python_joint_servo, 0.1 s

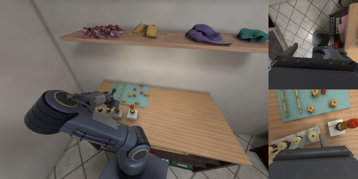R joints -42 52 -87 124 39 25 21, 351 -420 957, 6 -42 -91, -99 -14 0, 41. L joints -12 3 6 78 -20 105 13, 370 247 1285, 0 0 -100, 0 -100 0, 110. Torso joints 558. Base. Head -64 43. Camera 8 -74 1576, 32 -65 -69, -90 -44 0
right.servo_j([-0.735, 0.904, -1.519, 2.159, 0.682, 0.429, 0.370])
right.gripper.move(0.041)
left.servo_j([-0.206, 0.046, 0.097, 1.353, -0.350, 1.836, 0.227])
left.gripper.move(0.110)
torso.move(0.558)
base.move(0.000, 0.000, 0.000)
head.move(-1.119, 0.756)

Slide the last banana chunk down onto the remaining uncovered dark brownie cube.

right.servo_j([-0.710, 0.858, -1.530, 2.123, 0.654, 0.509, 0.352])
